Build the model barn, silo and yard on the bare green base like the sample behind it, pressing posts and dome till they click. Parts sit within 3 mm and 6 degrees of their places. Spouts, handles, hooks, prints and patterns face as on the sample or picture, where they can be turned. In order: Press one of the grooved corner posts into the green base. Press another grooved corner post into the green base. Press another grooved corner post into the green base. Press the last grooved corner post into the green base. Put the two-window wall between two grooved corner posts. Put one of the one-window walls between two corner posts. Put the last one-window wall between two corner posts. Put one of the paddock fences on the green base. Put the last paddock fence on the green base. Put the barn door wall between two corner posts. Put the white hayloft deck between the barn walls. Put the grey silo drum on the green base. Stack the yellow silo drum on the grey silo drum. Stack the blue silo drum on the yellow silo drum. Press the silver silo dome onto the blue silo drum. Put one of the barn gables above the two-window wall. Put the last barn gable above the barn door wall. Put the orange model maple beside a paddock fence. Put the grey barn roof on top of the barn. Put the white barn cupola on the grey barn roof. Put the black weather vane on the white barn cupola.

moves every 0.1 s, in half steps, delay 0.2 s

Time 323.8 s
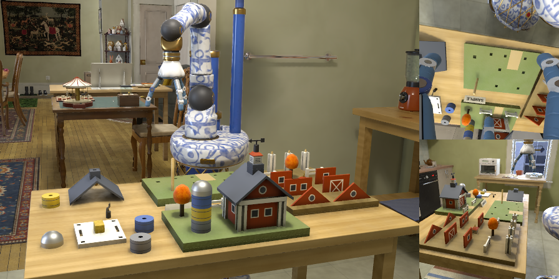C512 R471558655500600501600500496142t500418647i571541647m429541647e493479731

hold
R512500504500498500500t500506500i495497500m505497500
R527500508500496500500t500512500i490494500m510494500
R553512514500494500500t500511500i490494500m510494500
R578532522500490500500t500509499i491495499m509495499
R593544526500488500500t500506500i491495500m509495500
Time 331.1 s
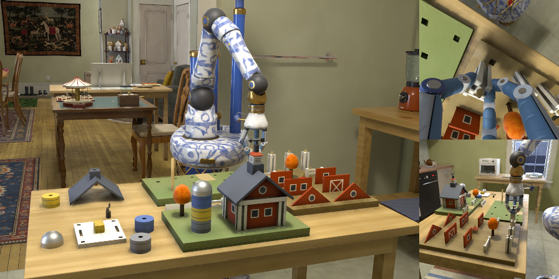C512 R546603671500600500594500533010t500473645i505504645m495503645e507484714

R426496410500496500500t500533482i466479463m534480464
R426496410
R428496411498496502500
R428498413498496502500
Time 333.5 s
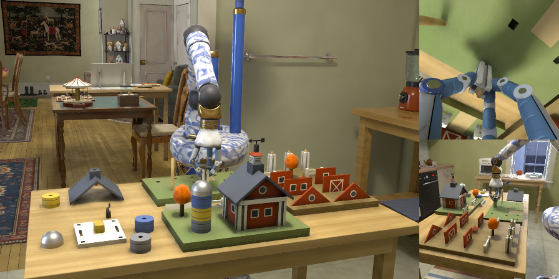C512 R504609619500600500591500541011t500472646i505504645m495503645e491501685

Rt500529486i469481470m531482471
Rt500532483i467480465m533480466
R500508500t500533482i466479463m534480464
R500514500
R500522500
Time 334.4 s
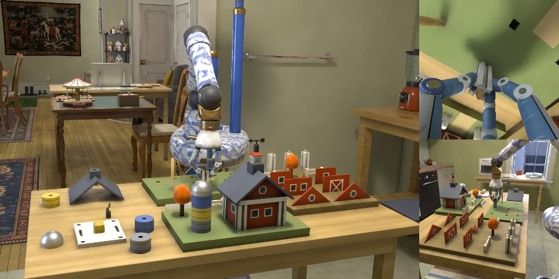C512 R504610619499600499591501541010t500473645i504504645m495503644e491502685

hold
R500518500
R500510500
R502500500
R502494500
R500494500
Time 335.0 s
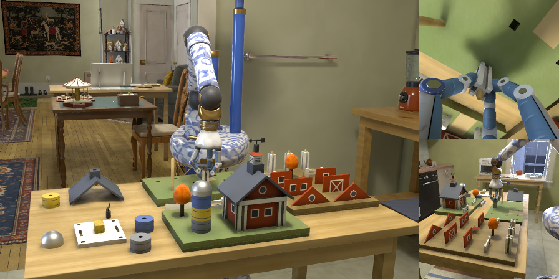C512 R504610619499600500591501541010t500474645i504505645m496503644e491502685

R500494500t500530485i468480467m532481468
Rt500530484i467479466m532481467
Rt500532483i466479464m534480465
Rt500514494i479486482m520488483
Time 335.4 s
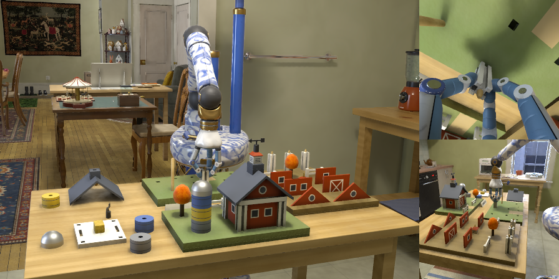C512 R504610619500600501591500541010t500473645i505504645m495503644e491502685

Rt500488500i511505501m488506502
Rt500484500
Rt500483499i511505501
Rt500496501i509504502
Rt500504501i504502501
Rt500507501i501500500
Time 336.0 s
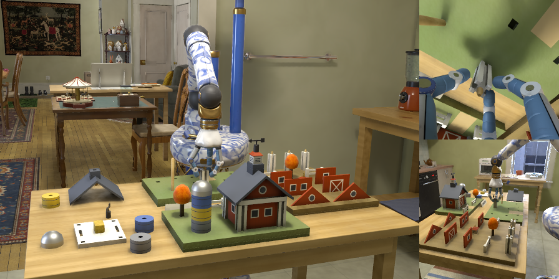C512 R504609619500600500591500541033t500458645i514508646m486508646e491501685

Rt500504501
hold
hold
hold
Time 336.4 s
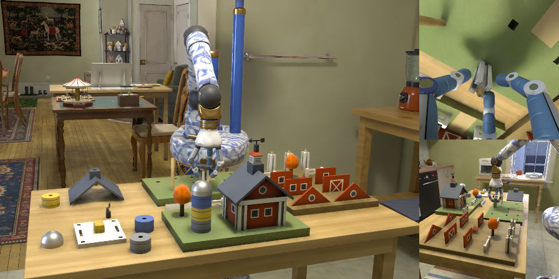C512 R504609619500600500591500541034t500463646i517510646m484509646e491501685

R500486500
R500472500t500499500
R500456500
R503450505
R523454524500502500500
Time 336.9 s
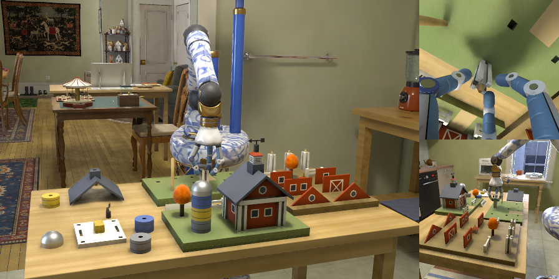C512 R504606619500600500591500541034t500463647i517510646m484509646e491500686

R544464545
R562478562500502500500
R571492569
R574500574502504500500
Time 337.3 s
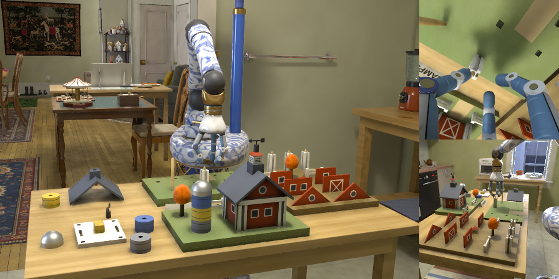C512 R509597624500600500592500540035t500462647i517510646m484509646e493495693

R576500576
R576498576
R576498576500502498500
R576500574502504498500
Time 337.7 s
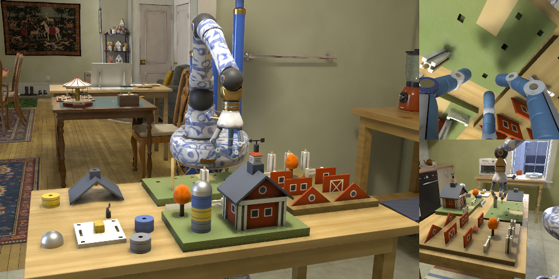C512 R524596639499600500593501538035t500462647i517510646m484509646e498489701

R574500576
R574500576502502500500
R576500576500502500500
R576500574500504498500
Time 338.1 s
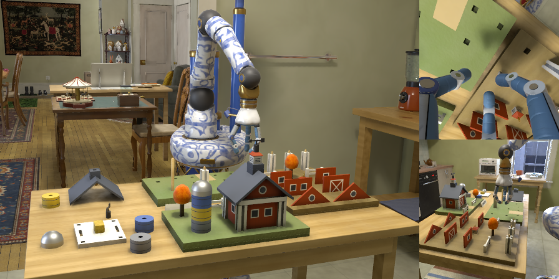C512 R539596654499600500593501536035t500462647i517510646m484509646e504486709

R574500574
R574498574502502498500
R568500571502502500500
R555508555
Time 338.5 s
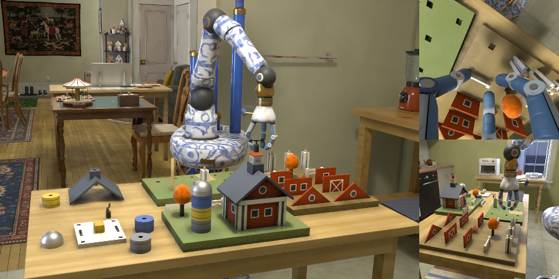C512 R555596670499600500594501534035t500462647i517510646m484509646e509484714

R535514536
R518510517500502498500
hold
R500500500
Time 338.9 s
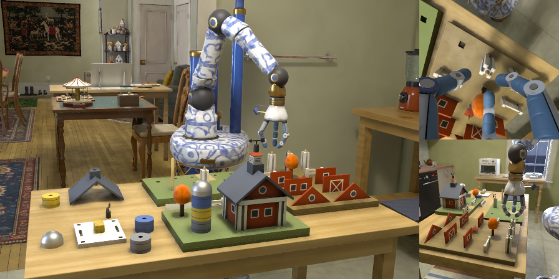C512 R567598681499600500594501533035t500462647i517510646m484509646e513485715

hold
R500502500
R500512500
R500526500
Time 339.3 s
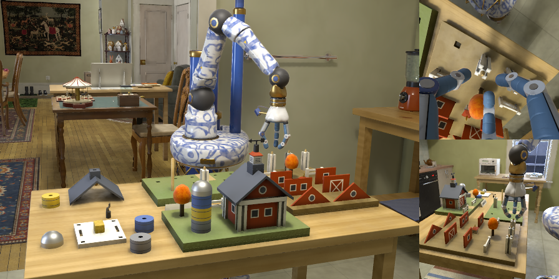C512 R567598682499600500595500532035t500462647i517510646m484509646e514485715

R500538500
R500544502
R500542502
R500536500
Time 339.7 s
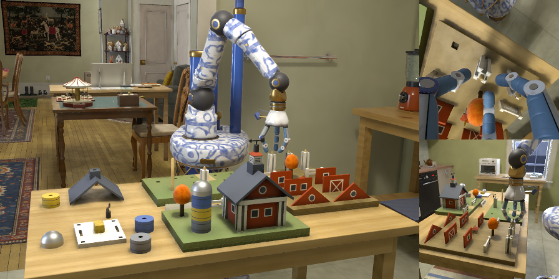C512 R568603682499600500595500532035t500462647i517510646m484509646e516487712

R500520500
hold
hold
hold
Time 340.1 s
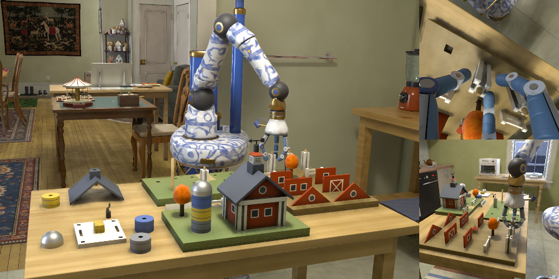C512 R568610682499600500595500532035t500462647i517510646m484509646e519489708

R500500500t500503500i498499500m502499500
Rt500505500i496498500m504498500
Rt500505500
Rt500505500i496498500m504498500
Rt500505500i496498500m504498500
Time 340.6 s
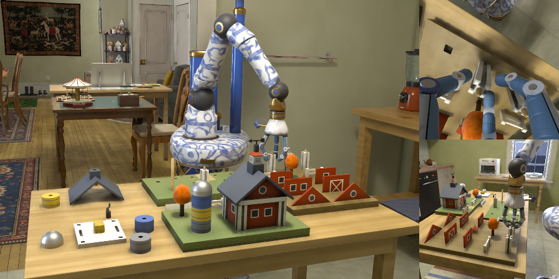C512 R568610682500600500595500532031t500465647i516509646m485509647e519489709

Rt500505500i496498500m504498500
R500500500t500505500i496498500m504497500
Rt500501499i499499499m501499499
R500502500t500514494i485490489m516490489
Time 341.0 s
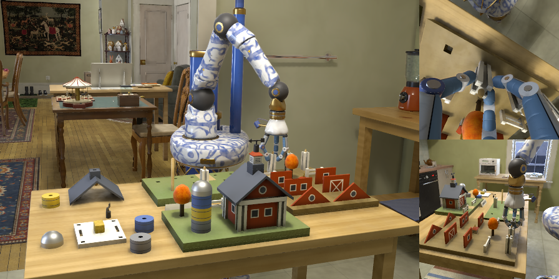C512 R568610682500600500595500532021t500470647i511507647m489507647e519489709

Rt500527487i472483476m529483475
Rt500535480i466479466m534479464
Rt500534481i469480469m531480468
Rt500533482i469481468m531480467
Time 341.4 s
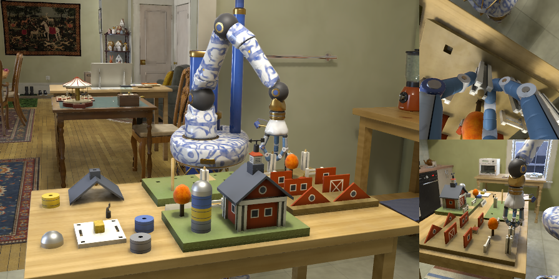C512 R568611682499600500595500532012t500472646i506505644m495505644e519489708

hold
R500498500
R500496500
R500492500i469480468
R500478500
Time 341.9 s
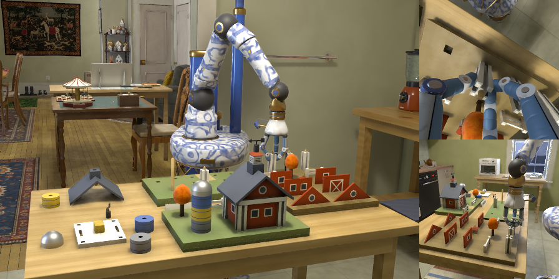C512 R568611682499600500595501532011t500474645i505505643m495505644e519489708

R494466497
R468466481
R439474463
R417484449502498498500
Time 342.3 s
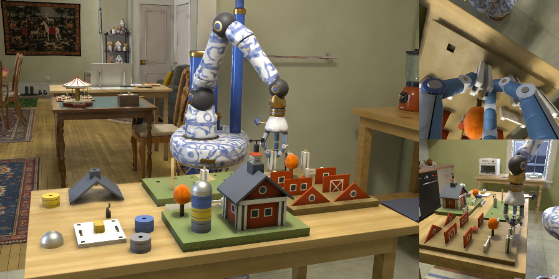C512 R567607682500600500595500532011t500474645i505505643m495505644e517488711

R407492446
R403496443
R403498445
R403498443498498500500
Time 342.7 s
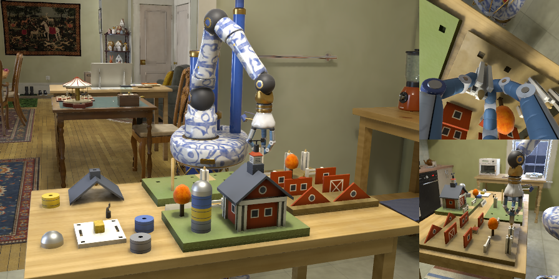C512 R552603673501600501594499533011t500474645i505505643m495505644e508485713

R403496443
R403496443
R405496444
R403498443500500500500
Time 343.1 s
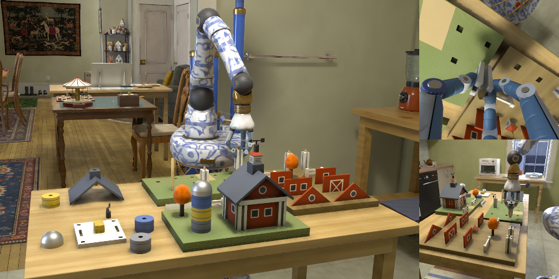C512 R532602661502600501594498534011t500474645i505505643m495505644e500484712

R405498446
R405498446
R411498448500498500500
R429504459
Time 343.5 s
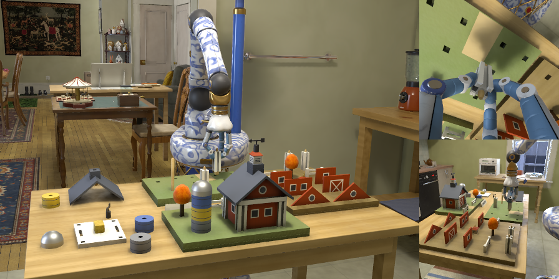C512 R512602650503600501594497534011t500474645i505505643m495505644e493486708

R451512473
R478510487
hold
R500500500
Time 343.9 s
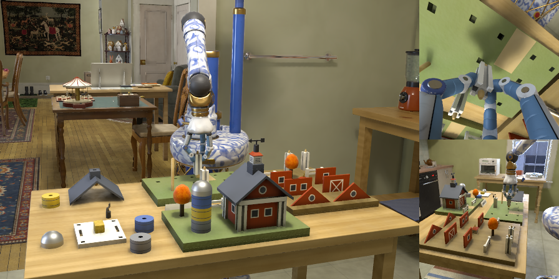C512 R497603641503600502594496535011t500474645i505505643m495505644e487489703

hold
R500502500
R500510502500500502500
R500518502499500504500e511504492
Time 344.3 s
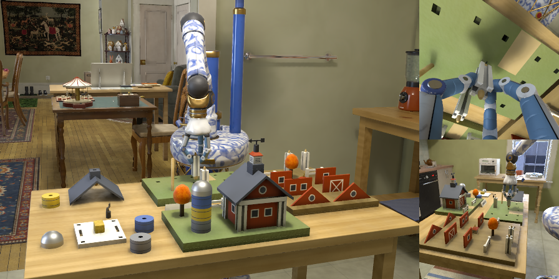C512 R496604641503600501594497535011t500474645i505505643m495505644e487489702

R500522500
R502522500
R500520500
R500516500
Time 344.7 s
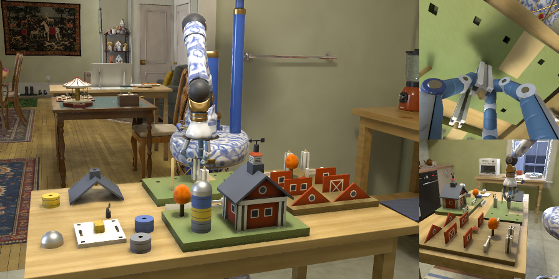C512 R496607641501600501594499535011t500474645i505505643m495505644e488490700

R500510500
hold
hold
R500510500
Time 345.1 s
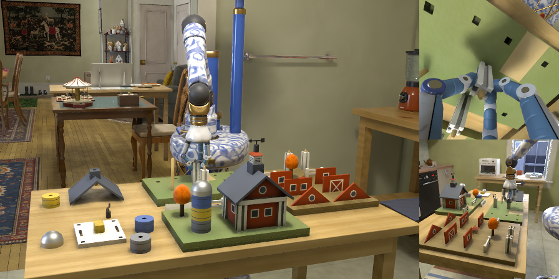C512 R496610641501600501594499535011t500474645i505505643m496505644e488491698

R500518500
R500524500
R500530500t500531483
hold
Ri469480469m531479468
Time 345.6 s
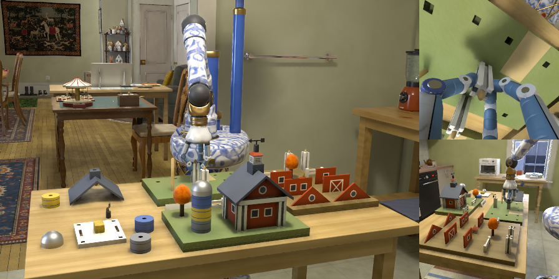C512 R496611641501600500594499535011t500474645i505505643m496505643e488492698

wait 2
R500518500
R500508500
R500500500
R502494500500500498500
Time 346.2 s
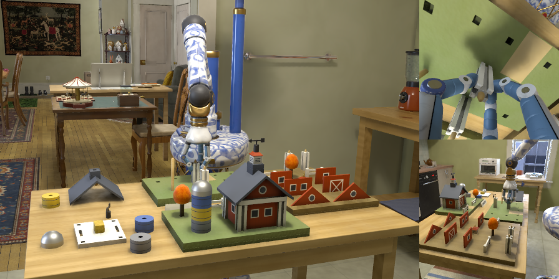C512 R496611641500600500594500535010t500475644i505506643m496505643e488492698

R502494500m531479467
hold
hold
Rt500495499i501498499m500497498
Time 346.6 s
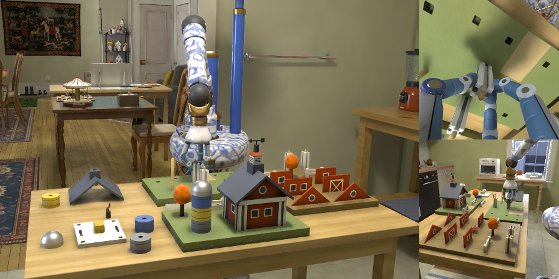C512 R496610641501600501594499535010t500474645i505505643m496505644e488492698

Rt500480499i511504503m488504503
hold
Rt500485499i510505503m488505503
Rt500501501i505502501m494503501
Rt500507502m498501500
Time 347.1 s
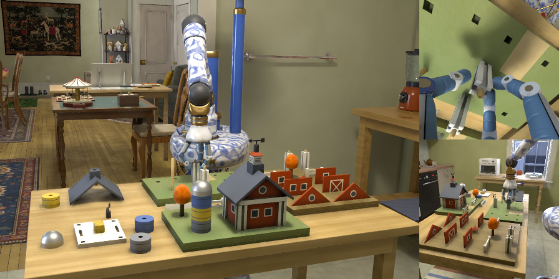C512 R496610641501600501594499535031t500459644i512507645m488507646e488491699

hold
Rt500504501m501500500
hold
Ri499500500
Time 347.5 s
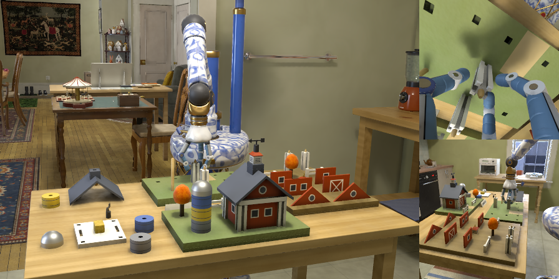C512 R496610641501600501594499535036t500461646i517510646m483510647e488491699

Rt500500501
hold
R500498500
R500484500
R500468500
R500454500
R504446503
